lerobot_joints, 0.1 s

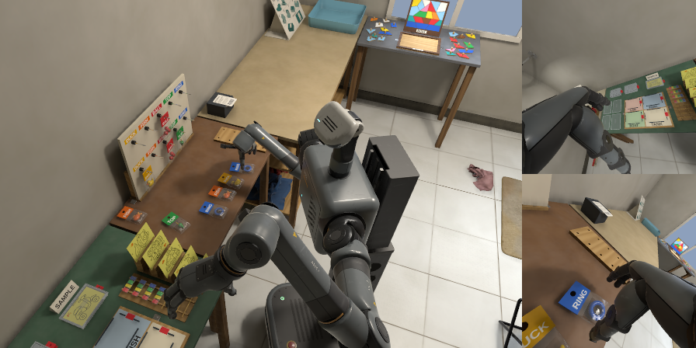R joints -17 10 41 130 164 109 -120, 278 -531 855, 1 0 -100, -33 -95 0, 87, tips 17 -5 124, 28 99 125, 6 98 124, -17 99 122. L joints 57 97 -3 105 98 -103 31, 466 386 1356, 0 0 -100, -100 0 0, 96, tips 17 13 122, 29 -106 123, 6 -107 125, -18 -107 121. Torso joints 652. Base. Camera 414 778 2098, -11 -69 -71, -99 15 1
{"right_j1.pos": -16.9, "right_j2.pos": 9.6, "right_j3.pos": 41.3, "right_j4.pos": 130.4, "right_j5.pos": 163.8, "right_j6.pos": 108.5, "right_j7.pos": -119.8, "right_grip.pos": 91, "right_thumb_x.pos": 16.8, "right_thumb_y.pos": -5.2, "right_thumb_z.pos": 123.6, "right_index_x.pos": 28.3, "right_index_y.pos": 98.5, "right_index_z.pos": 124.7, "right_middle_x.pos": 5.6, "right_middle_y.pos": 98.3, "right_middle_z.pos": 124.4, "right_ring_x.pos": -17.3, "right_ring_y.pos": 99.1, "right_ring_z.pos": 121.6, "left_j1.pos": 56.8, "left_j2.pos": 97.4, "left_j3.pos": -3.4, "left_j4.pos": 105.4, "left_j5.pos": 98.2, "left_j6.pos": -103.0, "left_j7.pos": 30.5, "left_grip.pos": 100, "left_thumb_x.pos": 16.8, "left_thumb_y.pos": 12.6, "left_thumb_z.pos": 122.0, "left_index_x.pos": 29.1, "left_index_y.pos": -106.0, "left_index_z.pos": 123.5, "left_middle_x.pos": 5.6, "left_middle_y.pos": -106.9, "left_middle_z.pos": 124.6, "left_ring_x.pos": -18.0, "left_ring_y.pos": -107.0, "left_ring_z.pos": 121.0, "t1.pos": 652.2, "forward.pos": 0.0, "left.pos": 0.0, "turn_left.pos": 0.0}

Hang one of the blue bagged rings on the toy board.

{"right_j1.pos": -16.9, "right_j2.pos": 9.3, "right_j3.pos": 40.3, "right_j4.pos": 129.2, "right_j5.pos": 162.9, "right_j6.pos": 107.0, "right_j7.pos": -118.8, "right_grip.pos": 91, "right_thumb_x.pos": 17.0, "right_thumb_y.pos": -5.2, "right_thumb_z.pos": 123.7, "right_index_x.pos": 28.2, "right_index_y.pos": 98.2, "right_index_z.pos": 124.7, "right_middle_x.pos": 5.6, "right_middle_y.pos": 98.8, "right_middle_z.pos": 124.3, "right_ring_x.pos": -17.1, "right_ring_y.pos": 99.2, "right_ring_z.pos": 121.5, "left_j1.pos": 56.6, "left_j2.pos": 97.5, "left_j3.pos": -3.1, "left_j4.pos": 105.5, "left_j5.pos": 98.4, "left_j6.pos": -102.9, "left_j7.pos": 30.6, "left_grip.pos": 100, "left_thumb_x.pos": 16.8, "left_thumb_y.pos": 12.6, "left_thumb_z.pos": 122.0, "left_index_x.pos": 29.1, "left_index_y.pos": -106.0, "left_index_z.pos": 123.5, "left_middle_x.pos": 5.6, "left_middle_y.pos": -106.9, "left_middle_z.pos": 124.6, "left_ring_x.pos": -18.0, "left_ring_y.pos": -107.0, "left_ring_z.pos": 121.0, "t1.pos": 652.2, "forward.pos": 0.0, "left.pos": 0.0, "turn_left.pos": 0.0}
